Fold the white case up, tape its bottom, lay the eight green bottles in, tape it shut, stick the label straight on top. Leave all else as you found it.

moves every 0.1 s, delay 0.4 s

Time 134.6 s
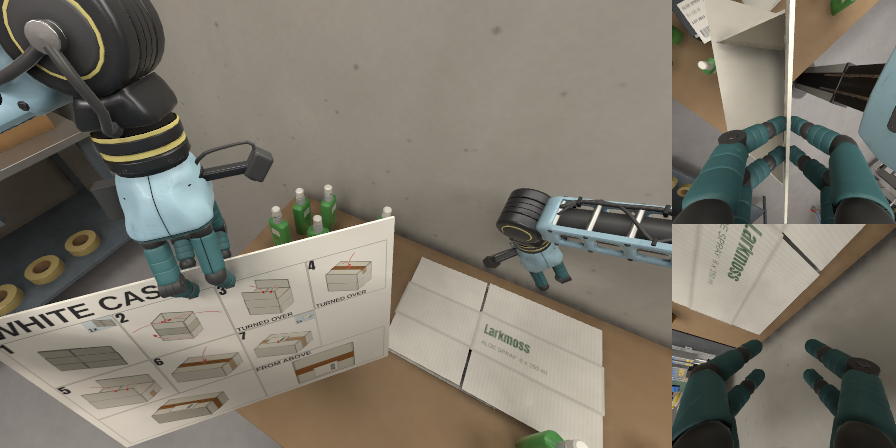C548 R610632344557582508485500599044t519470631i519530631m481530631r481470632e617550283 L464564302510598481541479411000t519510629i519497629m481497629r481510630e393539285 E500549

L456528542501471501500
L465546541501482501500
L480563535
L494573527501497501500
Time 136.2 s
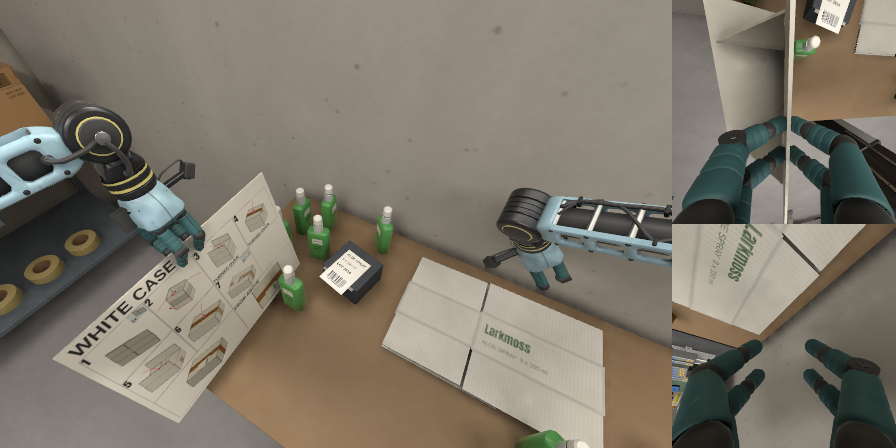C548 R610631344557582508485500599044t519470631i519530631m481530631r481470632e617550283 L440602333518598490586479453000t519510629i519497629m481497629r481510630e385552275 E500549

hold
L500508499
L500517498
L500522498
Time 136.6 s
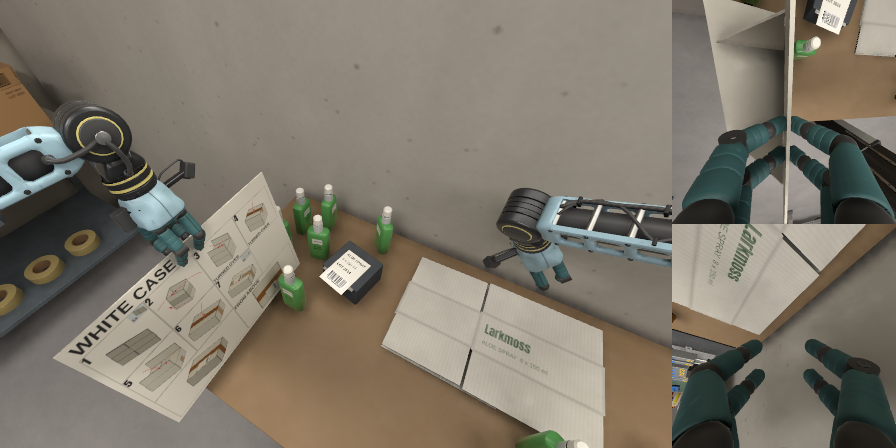C548 R610631344557582508485500599044t519470631i519530631m481530631r481470632e617550283 L440602333518598490586479453000t519510629i519497629m481497629r481510630e385552275 E500549

L499520499
L493514503
L486509507
L480506509
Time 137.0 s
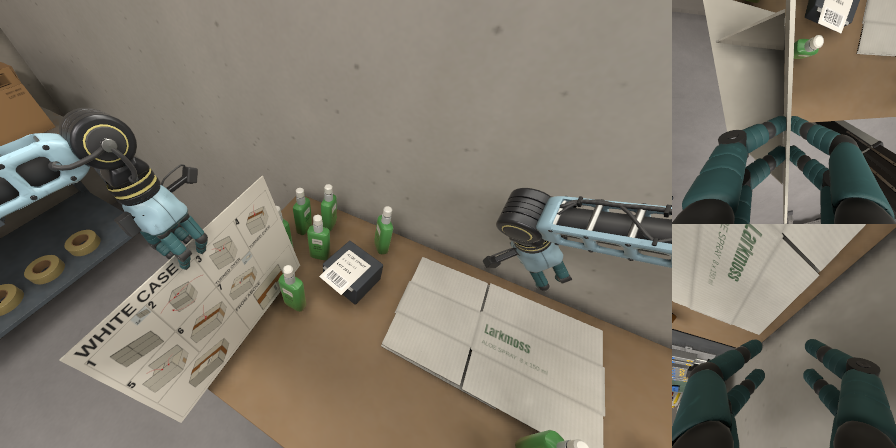C548 R610631344557582508485500599044t519470631i519530631m481530631r481470632e617550283 L440606333518598490586479453000t519510629i519497629m481497629r481510630e386553275 E500549

L478505510
L478505511
L478506511
L478507511
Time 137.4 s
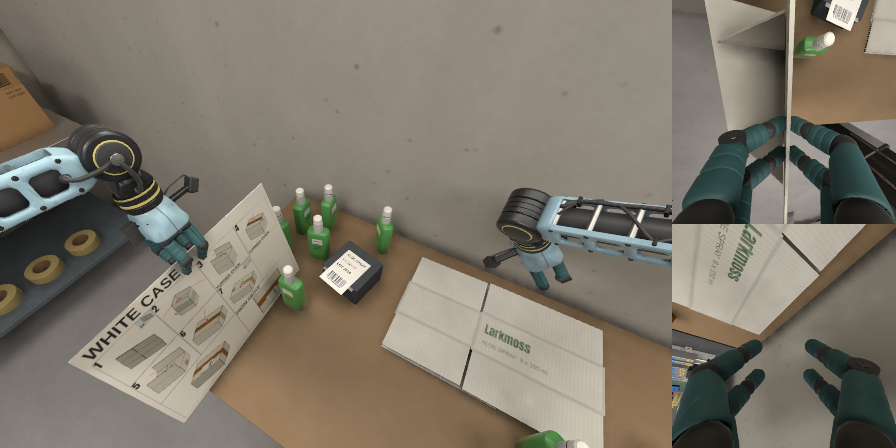C548 R610631344557582508485500599044t519470631i519530631m481530631r481470632e617550283 L437611335518598490586479453000t519510629i519497629m481497629r481510630e385554275 E500549

L479508510
L479509510
L480510510
L480512510
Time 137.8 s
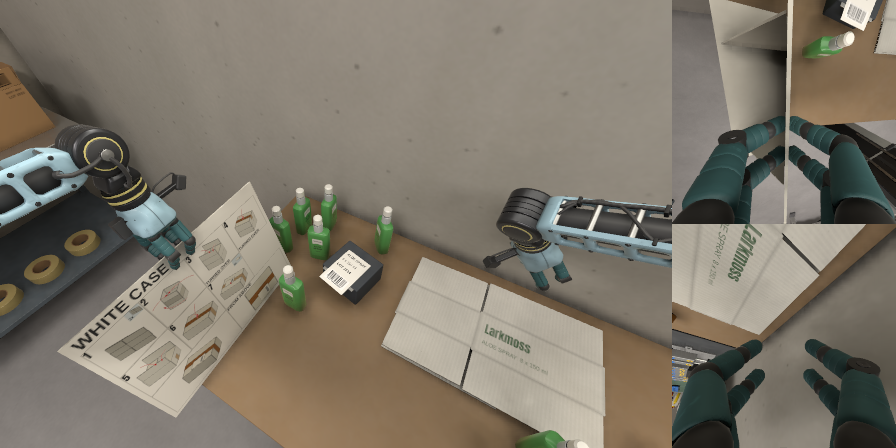C548 R610631344557582508485500599044t519470631i519530631m481530631r481470632e617550283 L428614339519598490586479453000t519510629i519497629m481497629r481510630e386555275 E500549

L481512509
L487510505
hold
L500503499
